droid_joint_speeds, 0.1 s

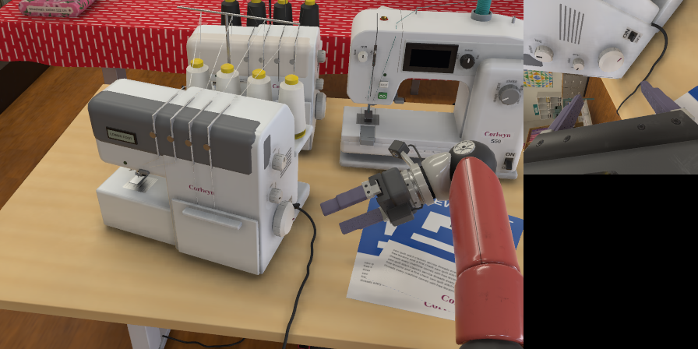R joints 43 16 -2 70 65 103 -29, 510 -175 857, 50 75 -44, 18 -58 -79, 103. Torso joints 100. Camera -8 346 1480, 66 -47 -59, -59 -81 -2

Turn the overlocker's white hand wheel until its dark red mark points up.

[-0.09, 0.07, 0.17, 0.54, 0.56, -0.43, -0.38, 0.30, 0.000]
